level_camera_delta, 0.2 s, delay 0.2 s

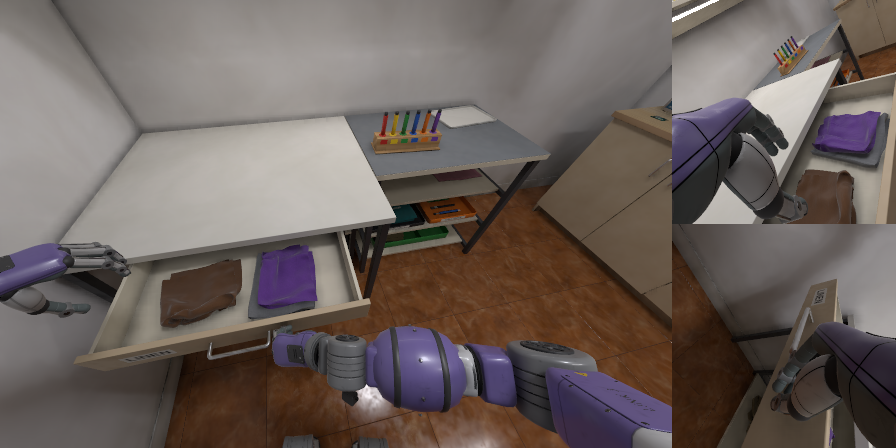R -105 606 156, -12 81 58, -98 0 -21, 3, tips 15 38 125, 21 56 126, 4 56 125, -12 54 120. L -402 359 170, 14 97 20, -55 25 -80, 59, tips 15 -10 124, 21 -84 125, 4 -84 125, -12 -84 122. Base. Head 0 49. Camera 1332, 0 75 66, 100 0 0

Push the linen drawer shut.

R494501547506502501500t500500500i500500500m500500500r496508504 L500501502500500500501t500500500i500500500m500500500r500500500
